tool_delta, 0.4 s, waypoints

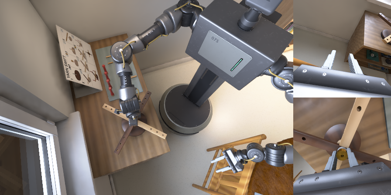R -57 1033 264, 0 100 0, -11 0 99, 30. L 394 992 1, -68 67 -29, -40 0 92, 41. Base. Camera 1142, 2 93 37, 100 -2 0

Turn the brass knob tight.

R499499500500500601490 L500500500500500501500 B500500500
